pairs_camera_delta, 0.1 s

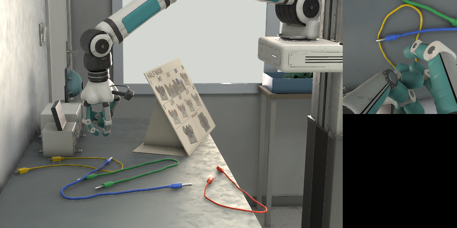R -197 42 1613, 3 92 38, -99 7 -11, 23, tips 0 31 92, 22 -7 147, 13 18 147, 6 -3 126, 18 4 107. Base. Camera 515, 1 -98 -22

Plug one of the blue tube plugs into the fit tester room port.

position x=+1 y=+4 z=+3 grip=+3 thumb thumb_x=+0 thumb_y=-3 thumb_z=+8 index index_x=+0 index_y=-1 index_z=+0 middle middle_x=+0 middle_y=+0 middle_z=+0 ring ring_x=+2 ring_y=-8 ring_z=-9 little little_x=+3 little_y=+3 little_z=-10 | base forward=+0 left=+0 turn_left=+0.0
